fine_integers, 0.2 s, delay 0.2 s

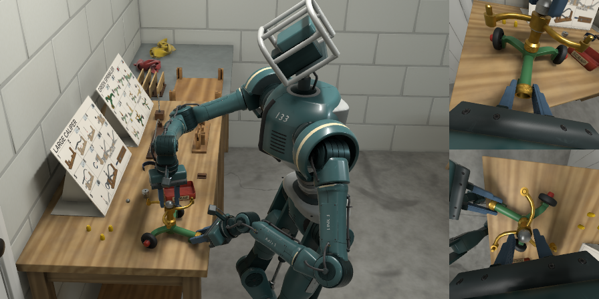R 457 -18 131, 0 -1 -100, 100 -2 0, 37. L 384 48 24, 60 -56 -57, -68 -73 1, 31. Base. Camera 702 1311 1111, -26 -82 -51, -95 30 1
45661,-1789,13096,22417,21976,-134,3693,38437,4838,2422,23383,-9115,12284,3086,0,0,0

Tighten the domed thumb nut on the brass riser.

45658,-1859,12982,12341,28900,-213,3693,38433,4837,2428,23422,-9084,12297,2016,-5,3,-1
